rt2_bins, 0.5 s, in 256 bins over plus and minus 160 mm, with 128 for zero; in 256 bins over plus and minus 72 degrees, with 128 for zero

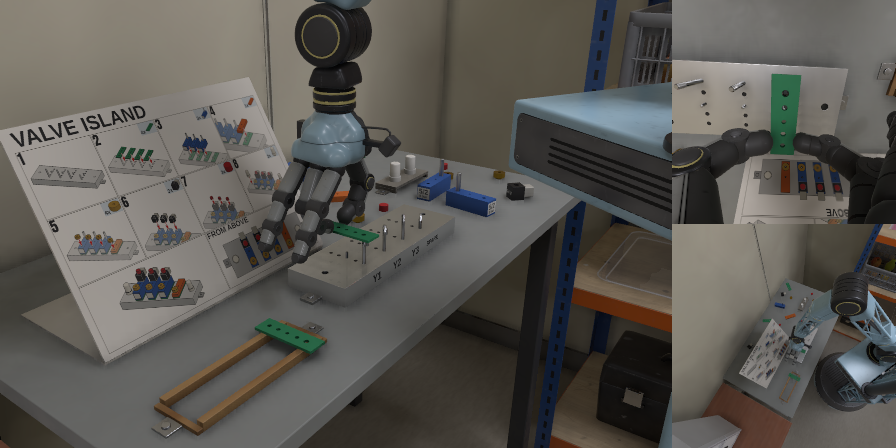R 416 344 78, 0 0 -100, -48 88 1, 20, tips 0 -24 158, 30 117 163, 0 20 160, -30 117 163. Base. Camera -406 702 460, 84 -37 -39, -40 -91 -1

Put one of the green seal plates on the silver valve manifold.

0 128 128 111 128 128 128 228 128 128 128 128 128 128 128 128 128 128 128 128 128 128 128
